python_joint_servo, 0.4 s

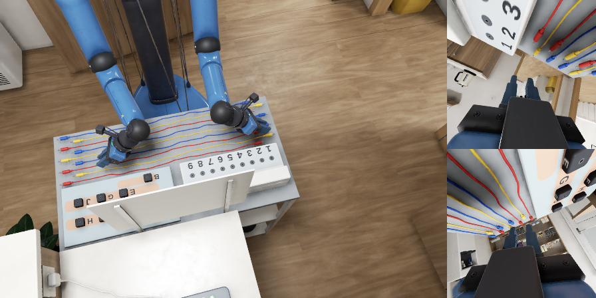R joints -16 16 82 -47 -105 -70, 526 -253 82, 4 -73 -69, 96 -16 22, 21. L joints -4 17 89 -49 -101 -82, 543 349 124, 4 74 -67, -96 -16 -24, 21. Torso joints 720. Base. Camera 1074 27 1248, -39 12 -91, 24 97 3
right.servo_j([-0.278, 0.278, 1.439, -0.827, -1.834, -1.218])
right.gripper.move(0.021)
left.servo_j([-0.069, 0.289, 1.547, -0.855, -1.758, -1.434])
left.gripper.move(0.021)
torso.move(0.720)
base.move(0.000, 0.000, 0.000)

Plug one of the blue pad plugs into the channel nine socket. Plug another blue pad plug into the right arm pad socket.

right.servo_j([-0.286, 0.204, 1.411, -0.913, -1.816, -1.365])
left.servo_j([-0.153, 0.086, 1.593, -0.932, -1.751, -1.486])
